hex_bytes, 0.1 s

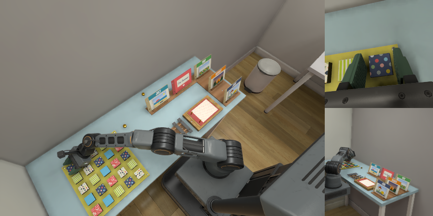R -404 888 166, -64 56 -53, -65 -1 76, 48. Base. Camera 920, 4 86 50, 100 -5 0

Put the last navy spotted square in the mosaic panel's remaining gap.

81E8017ED8008008007E4800800800
